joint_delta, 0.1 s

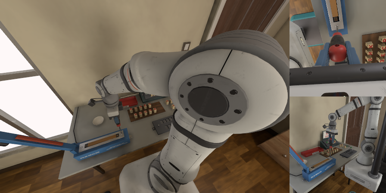R joints -29 -4 127 0 56 -58, 358 167 263, 1 1 -100, 100 -6 1, 31. Torso joints 486. Base. Camera 2 123 724, 70 -24 -67, -33 -94 0

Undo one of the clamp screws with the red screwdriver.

R499499502497500808469 B500500500
